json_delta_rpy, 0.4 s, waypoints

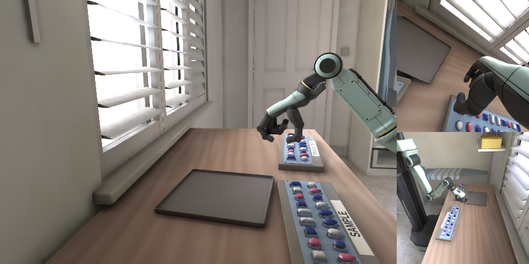R 570 -77 91, 0 0 -100, 99 -16 0, 20, tips 22 29 129, 23 84 130, 8 52 89, -13 49 80. Base. Camera 534 831 333, 31 -93 -22, -95 -31 -3

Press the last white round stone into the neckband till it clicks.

{"done": true}
